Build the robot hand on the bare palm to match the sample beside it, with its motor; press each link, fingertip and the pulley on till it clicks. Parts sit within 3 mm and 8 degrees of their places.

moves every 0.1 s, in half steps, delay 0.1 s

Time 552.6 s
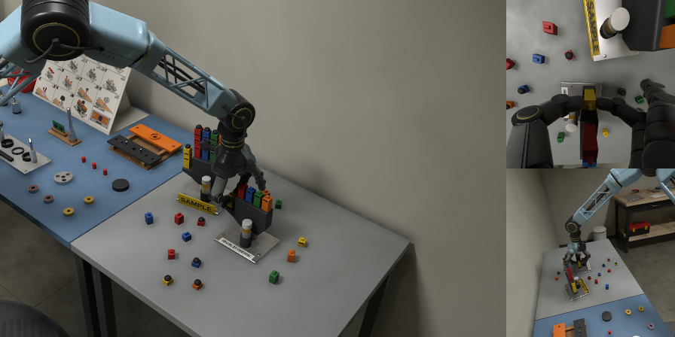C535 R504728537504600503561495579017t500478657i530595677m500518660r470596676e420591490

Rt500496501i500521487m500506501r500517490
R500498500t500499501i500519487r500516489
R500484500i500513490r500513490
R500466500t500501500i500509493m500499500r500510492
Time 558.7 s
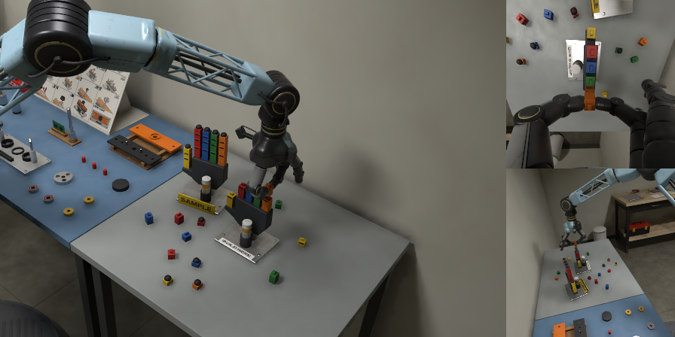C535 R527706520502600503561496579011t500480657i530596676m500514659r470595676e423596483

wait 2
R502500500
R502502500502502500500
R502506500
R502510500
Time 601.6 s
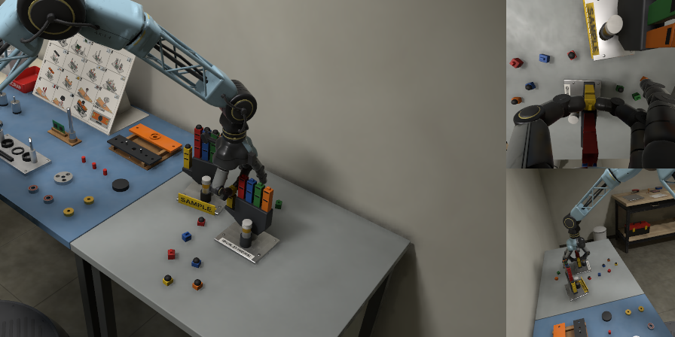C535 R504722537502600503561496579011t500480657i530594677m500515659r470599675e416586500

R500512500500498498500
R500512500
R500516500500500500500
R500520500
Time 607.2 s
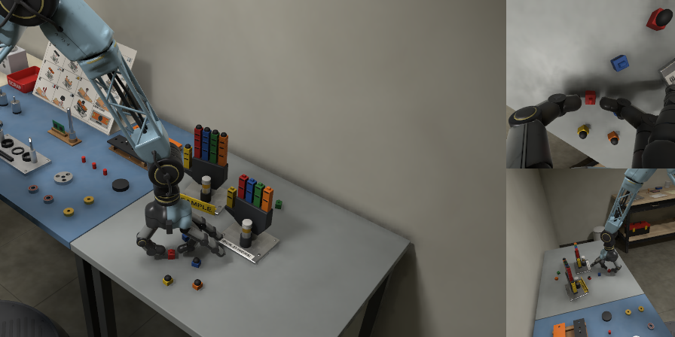C535 R467749504504600500599496513029t500473658i530625657m500525660r470624657e409579496

R500508500t500505500m500495500
R500504502m500495500
Rm500495500
R500500500t500503500m500495500
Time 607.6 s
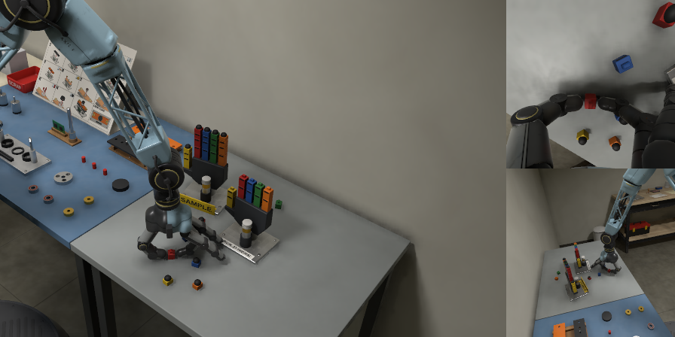C535 R467751504504600500599496513022t500476658i530625657m500521660r470624657e410580496

Rt500503500m500495500
Rt500503500m500495500
Rt500501499m500496498r500500501
Rt500506496i500495505m500488493r500497503
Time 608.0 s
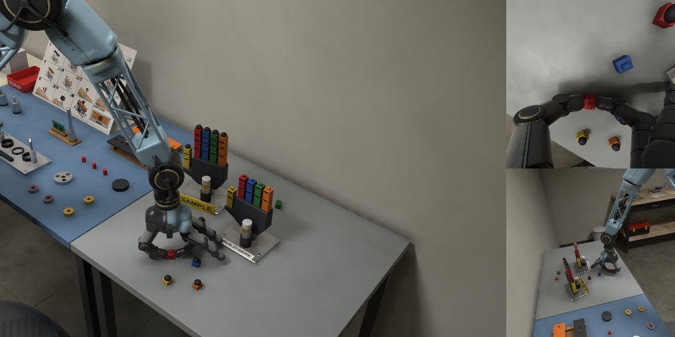C535 R467751504504600500599496513015t500479658i530625657m500517661r470624657e411580496

R500498500t500512493i500493506m500480487r500493506
R500484500t500513492i500493506m500478486r500493506
R500464500t500514493i500490508m500477487r500492506
R500434500t500514493i500493505r500492506
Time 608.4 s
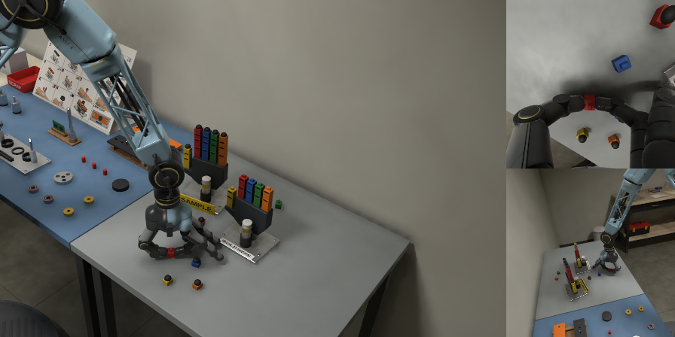C535 R467749504504600500599496513012t500480657i530615665m500515659r470619662e410580496

R500408500i500495503r500492506
R502388500500498500500r500492505
R506382504i500501499r500492505
R516382508500492502500i500503498r500492505
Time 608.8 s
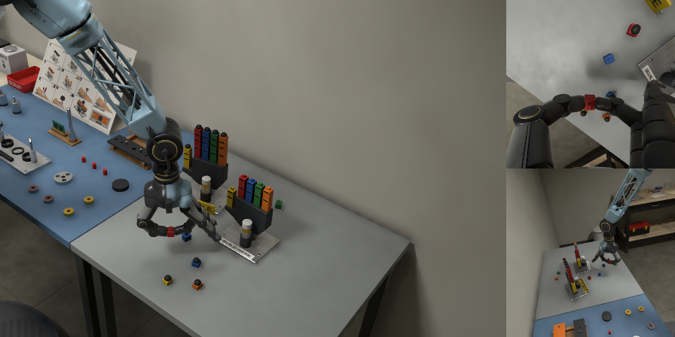C535 R467729505505600500599495514011t500480657i530604673m500515659r470609669e396570496

R526386514500486502500r500492505
R544394526500478502500r500492504
R562406538500470502500
R580424548500462502500
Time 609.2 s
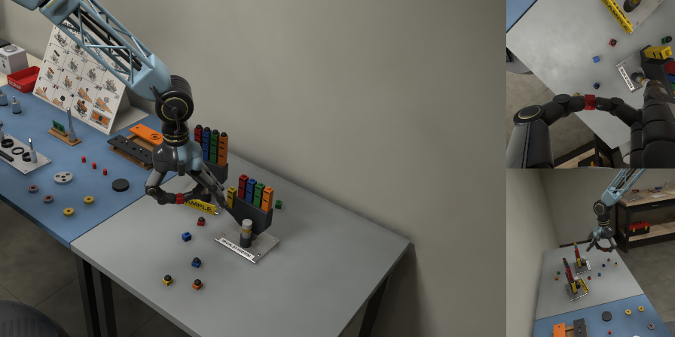C535 R474705509504600500596496527011t500480657i530604673m500515659r470599675e384563496

R588440554502458500500r500496501
R594456556502454500500
R598468558500452500500
R598488560500452500500
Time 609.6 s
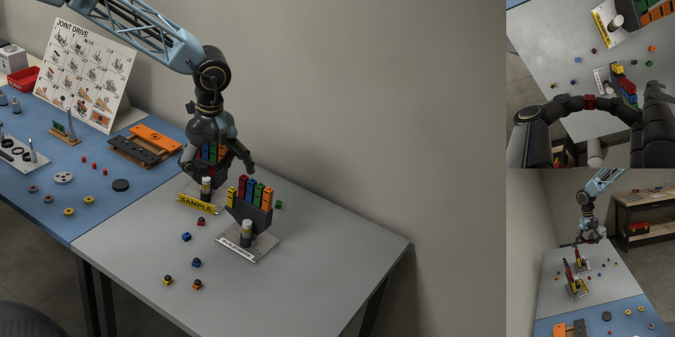C535 R493693520503600502583496556011t500480657i530604673m500515659r470594676e391566496

R590504556500456500500
R570526542500466498500
R546544528500476498500e552544496
R522542514
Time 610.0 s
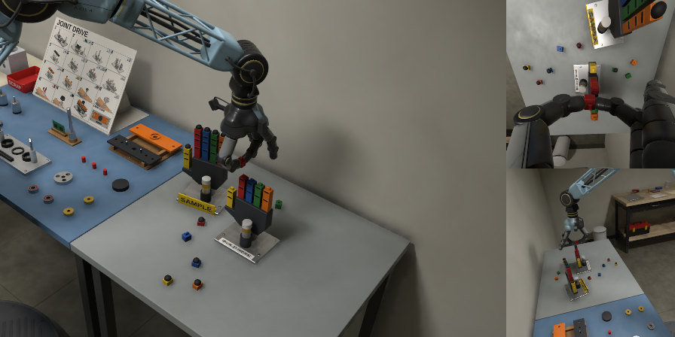C535 R510695531502600502564497577011t500480657i530604673m500515659r470594676e407577498

R508530502502496498500
R500516500
R498508500
R500504500
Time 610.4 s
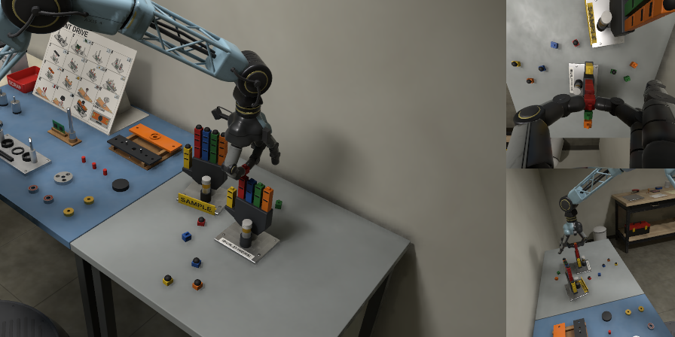C535 R511701532502600503561496579011t500480657i530604673m500515659r470594676e411581497

hold
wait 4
R500502500
R500506502
R500510502
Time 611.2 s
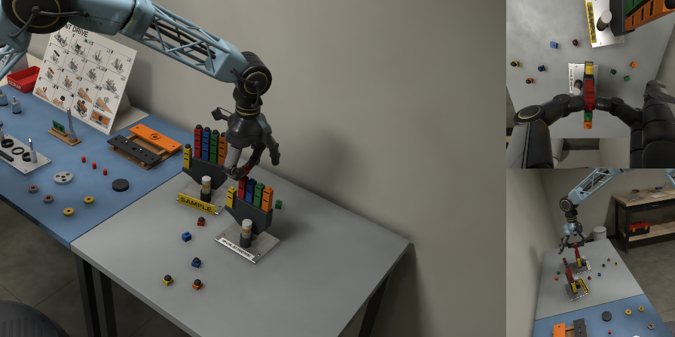C535 R511701532502600503561496579011t500480657i530604673m500515659r470594676e411582497

R500512500
R500512498
R500510500
R500510500
